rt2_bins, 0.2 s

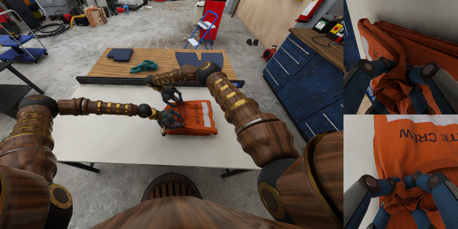R 700 -128 99, -20 -74 -64, -64 59 -49, 9, tips 0 -11 178, 16 1 177, -2 17 177, -13 3 178. L 508 -101 102, 1 -77 -64, -65 48 -59, 2, tips 0 8 178, 18 -3 180, 3 -14 181, -11 1 179. Base. Head -5 55. Camera 110 -5 797, 57 -5 -82, -9 -100 0

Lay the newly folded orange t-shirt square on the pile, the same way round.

0 128 131 121 122 129 128 255 128 128 128 128 128 128 128 128 128 128 128 128 129 131 121 123 128 128 255 128 128 128 128 128 128 128 128 128 128 128 128 128 128 128 128 128
